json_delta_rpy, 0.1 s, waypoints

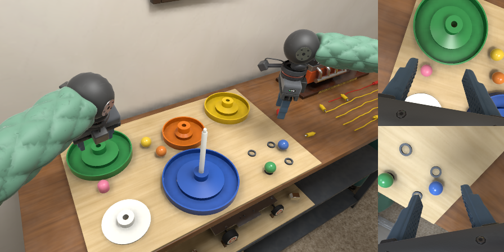R 564 -543 158, 1 1 -100, 52 -86 0, 54. L 840 -58 189, 40 -12 -91, -23 -97 2, 62. Camera 346 165 686, 48 -57 -67, -75 -66 3

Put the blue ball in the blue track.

{"right": {"position": {"x": -21.7, "y": -1.0, "z": -25.5}, "rotation": {"roll": -0.1, "pitch": 0.3, "yaw": 1.2}}, "left": {"position": {"x": 20.6, "y": -11.1, "z": -27.0}, "rotation": {"roll": -1.1, "pitch": -5.5, "yaw": -2.5}}}
